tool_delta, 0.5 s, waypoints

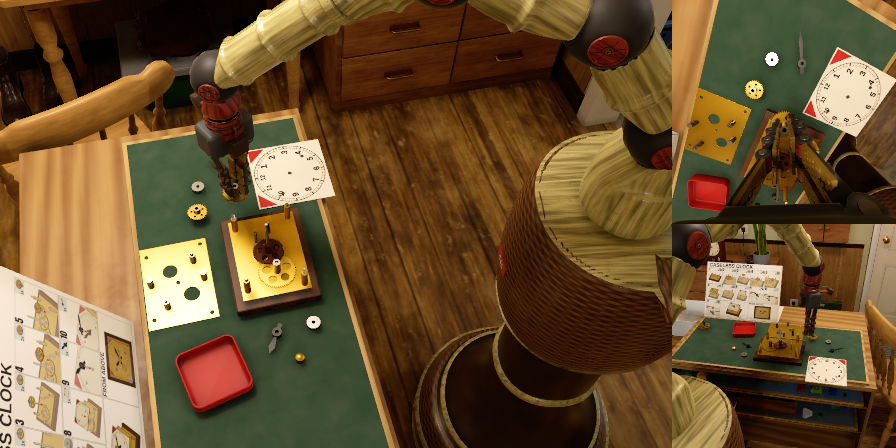R -166 1092 840, 1 100 -1, 75 0 66, 10. Base. Camera 1220, 2 82 57, 100 -3 0

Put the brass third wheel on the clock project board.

R543510573501502501490 B500500500
